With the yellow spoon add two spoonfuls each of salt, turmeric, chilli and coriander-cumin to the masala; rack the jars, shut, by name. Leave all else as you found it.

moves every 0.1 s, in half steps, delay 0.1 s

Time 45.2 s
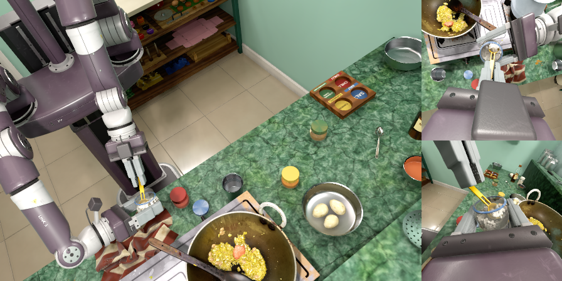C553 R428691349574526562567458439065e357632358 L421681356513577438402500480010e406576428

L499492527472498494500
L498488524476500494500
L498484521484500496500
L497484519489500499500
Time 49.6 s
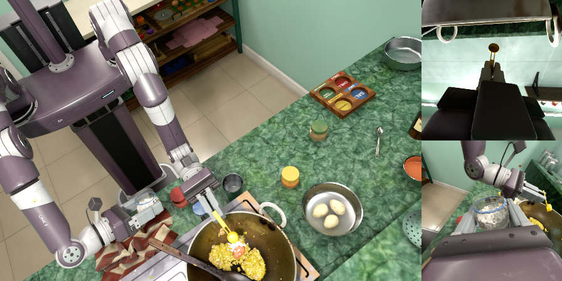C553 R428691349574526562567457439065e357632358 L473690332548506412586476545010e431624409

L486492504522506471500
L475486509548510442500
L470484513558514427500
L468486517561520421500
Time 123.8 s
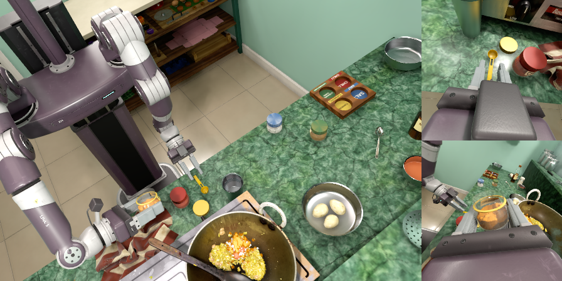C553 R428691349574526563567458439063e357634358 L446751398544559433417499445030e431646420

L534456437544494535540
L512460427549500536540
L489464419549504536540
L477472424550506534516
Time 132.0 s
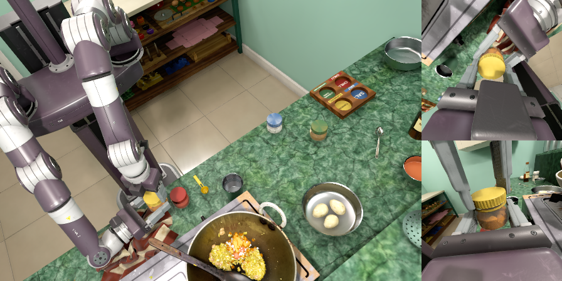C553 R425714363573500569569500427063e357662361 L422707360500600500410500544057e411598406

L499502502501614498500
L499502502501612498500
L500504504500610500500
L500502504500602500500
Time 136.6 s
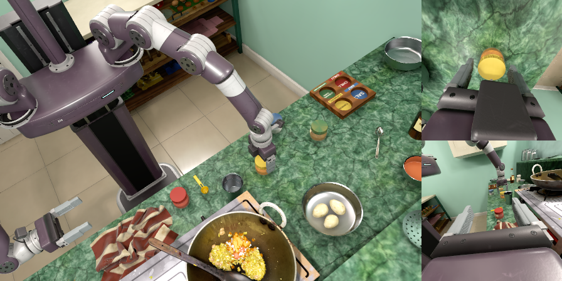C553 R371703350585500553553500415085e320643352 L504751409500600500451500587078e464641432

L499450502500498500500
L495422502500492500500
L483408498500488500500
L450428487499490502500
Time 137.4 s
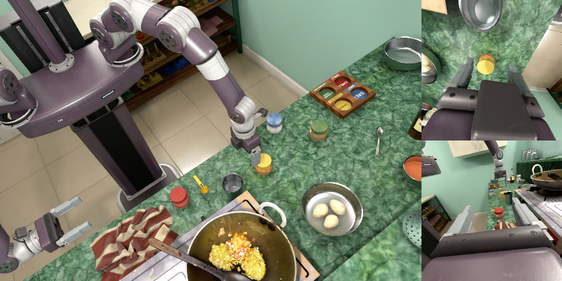C553 R371703350585500553553500415085e320643352 L489731404501600500445501583078e456616427

L391500466499506502504
L391500466501508503500
L391500466501510503500
L391500466499512502500
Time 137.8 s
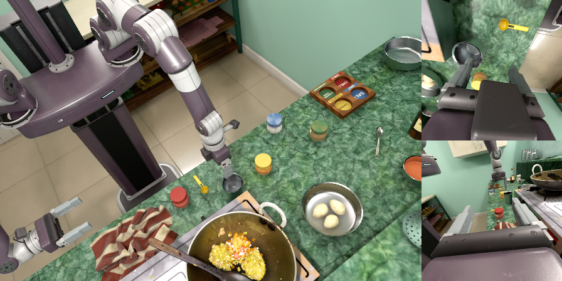C553 R371703350585500553553500415085e320643352 L463731394501600500450500586082e441610417

L391500466499512502500
L393500467499512502500
L395504468499512502500
L411520472499508502500
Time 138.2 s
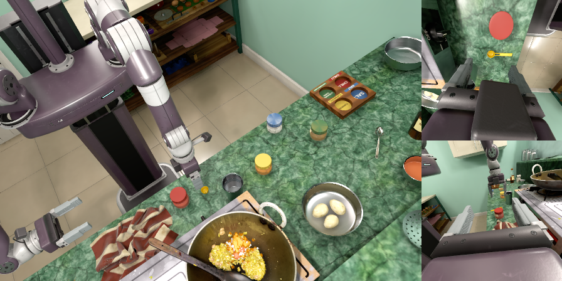C553 R371703350585500553553500415085e320643352 L440731386501600500457500590082e426609409

L432538479
L463546489
R501498503 L488542498
L498526504
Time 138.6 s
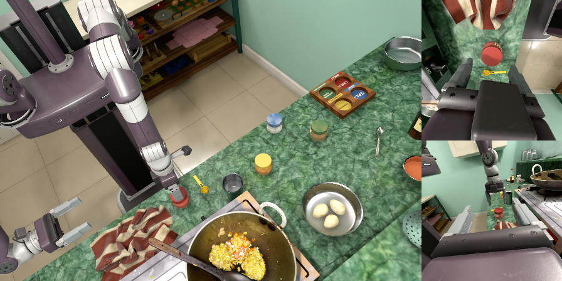C553 R371703350585500552552500415085e320643352 L428739382500600500459500591082e420617404

hold
hold
hold
hold
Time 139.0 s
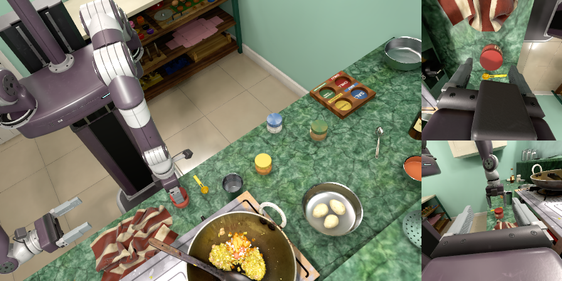C553 R371703350585500552552500415085e320643352 L428742382500600500460500591082e420618404

hold
hold
hold
L501518503
L500536500
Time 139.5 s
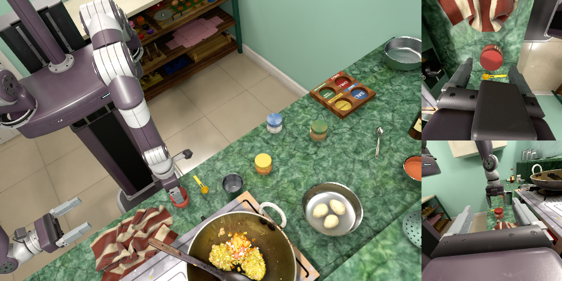C553 R371703350585500553552500415085e320643352 L428743382500600500460500591082e420620404

L501540498
L502536501
L501520503
L501504503
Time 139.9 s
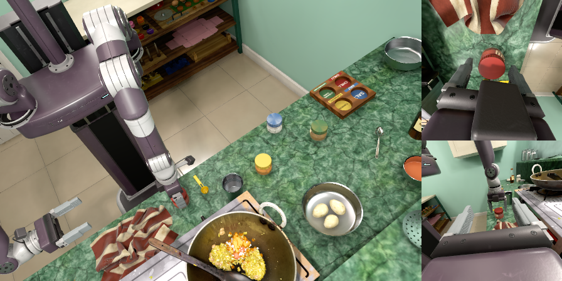C553 R371703350585500552552500415085e320643352 L428751381500600500460500591082e421626402

hold
L500498504500500500468
hold
hold
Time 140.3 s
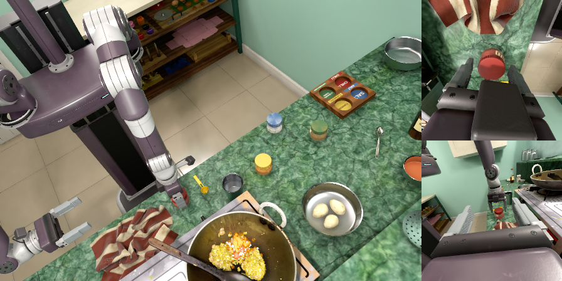C553 R371703350585500552552500415085e320643352 L428751381500600500460500591058e421627402

hold
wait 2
L501478503500500500490
R505500503 L502452501500502500500
R526504503500496500500 L500426500500522500500
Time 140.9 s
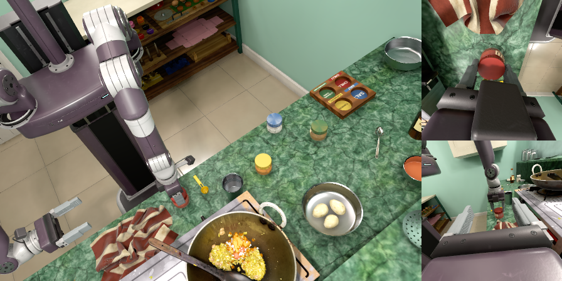C553 R371703350585500553553500415085e320643352 L428749381500600500460500591057e420625403

R551510503500492500500 L497412496500548500500
R578518503500490500500 L492414477500570500500
R596524504499488502500 L486422458502586501500
R601526502499486502500 L484426446503594499500
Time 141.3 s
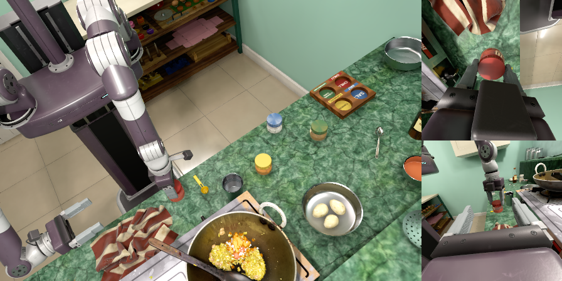C553 R384706350581500558558500419085e332650352 L427730378500600500499500600057e417607406

R601524502500486500500 L483428443500594500500
R602524505500488500500 L481428447500592500500
R600522513500490500500 L481432451500586500500
R592514536500494500500 L485446460500568500500
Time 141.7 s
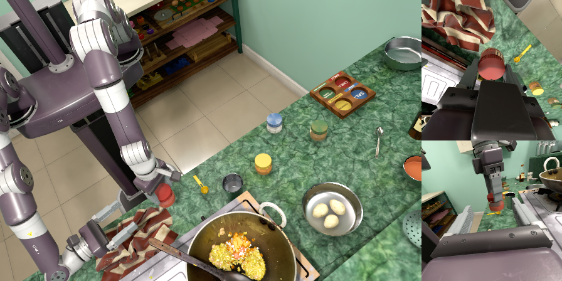C553 R403711350575500567567500425085e344659353 L424716366500600500558500581057e413601406

R581506553500498500500 L490462472499548502500
R560500549 L495480488499526502500
R537498536
R518498521 L501498503
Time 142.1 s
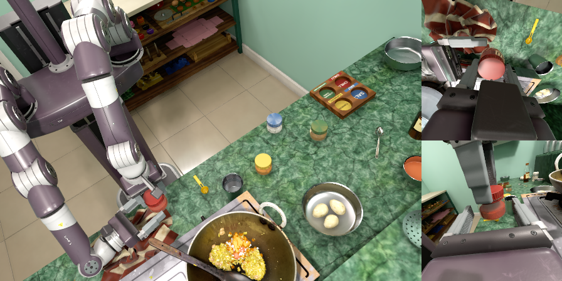C553 R421713360572500570570500428085e355663360 L422708360500600500585500553057e411599406

hold
R499498502 L499498502
hold
hold
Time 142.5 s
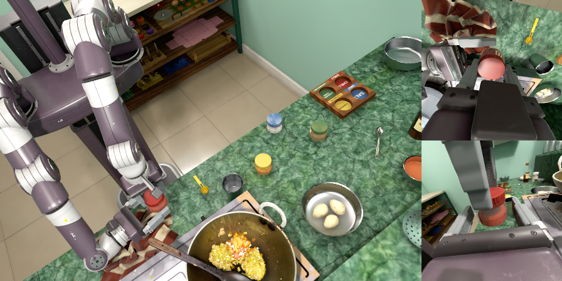C553 R423713361572500569569500428085e356663360 L422708360500600500585500553057e411599406

hold
R508500511
R516500516
R511500513
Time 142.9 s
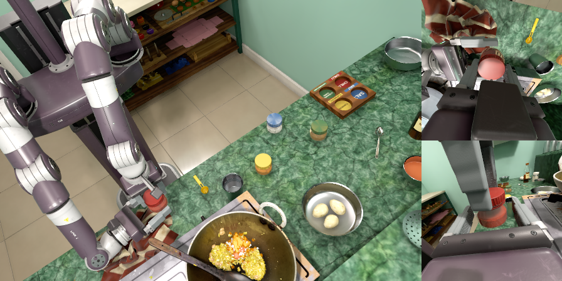C553 R425714362572500569569500428085e357663361 L422708360500600500584500554057e411599406

hold
R501498503
R499498502500500500469
hold
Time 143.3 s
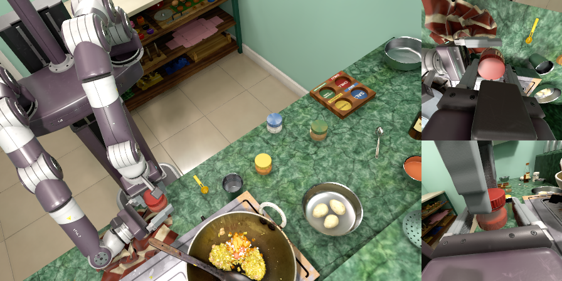C553 R425714363572500569569500428085e357663361 L422708360500600500584500554057e411599406

hold
hold
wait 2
L498498504500484500500
L498498504500462500500
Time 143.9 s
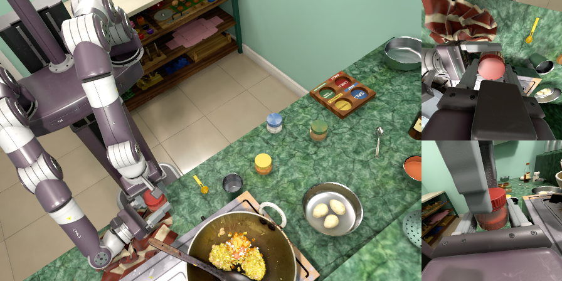C553 R425714363571500570570500429063e357664361 L422708360500600500583500556057e411598406

L499498502500432500500
L501498503500406500500
L501498503500392500500
R502498501 L498498504500390500500
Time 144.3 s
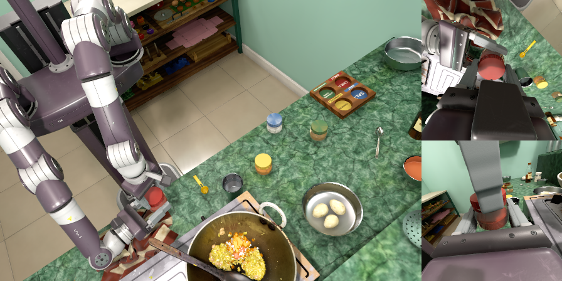C553 R425714363572500570570500428063e357663361 L422708360500600500534500594057e411598406

L498498504500394500500
L498498504500394500500
L498498504501394503500
L498498504501394503500
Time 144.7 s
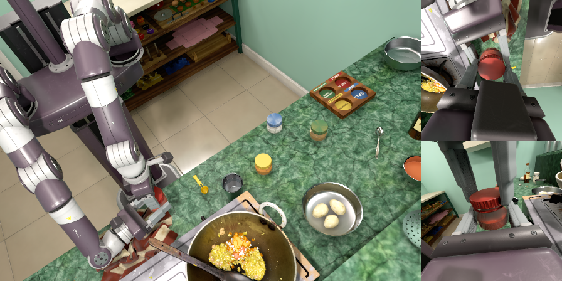C553 R425714363572500569569500428063e357663361 L422707359500600500455501590057e411598406

L500496504501394503500
L497498505501394503500
L497498505502394501500
L497498505501394503500
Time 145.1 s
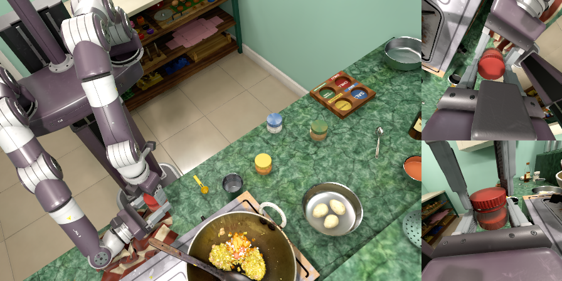C553 R425714363572500569569500428063e357663361 L422707359501600500408501539057e411598406

L497498505499394502500
L497496505501394503500
L497498505501394503500
L497498505499392502500
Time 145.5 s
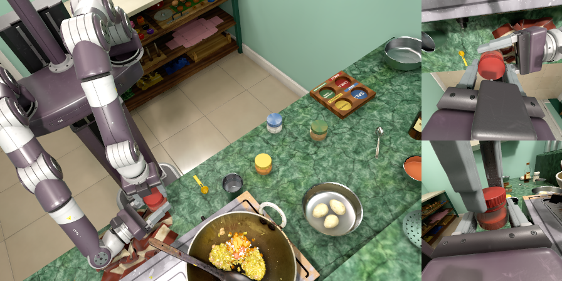C553 R425714363572500569569500428063e357663361 L422707359501600500413501451057e411598406

L497498505499394502500
L497498505501394503500
L497498505499394502500
L495498504499394502500
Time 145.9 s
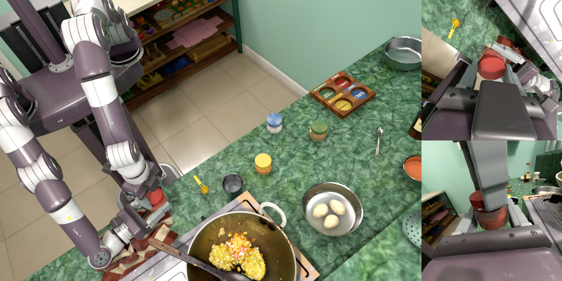C553 R425714363572500569569500428063e357663361 L422707359501600500475500403057e411598406

L495496504499394502500
L496498503499394502500
L498498504499394502500
L498498504499394502500
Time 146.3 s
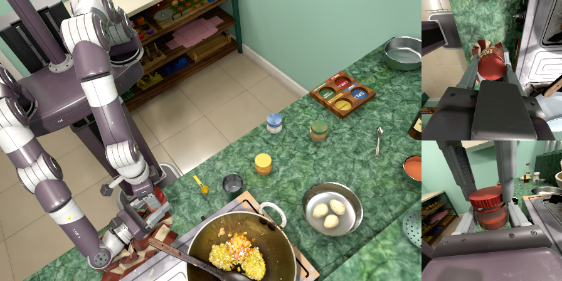C553 R425714363572500569569500428063e357663361 L422707359501600500544500410057e411598406

L498498504499394502500
L498496504499398502500
L498490504500426500500
L498486504500458500500
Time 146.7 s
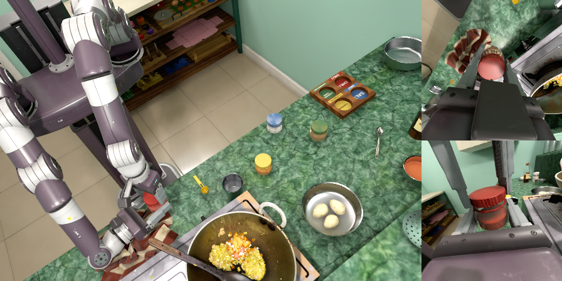C553 R425714363572500569569500428063e357663361 L422706360500600500595500470057e411598407

L498490504500482500500
hold
hold
hold
L499472502500510500500
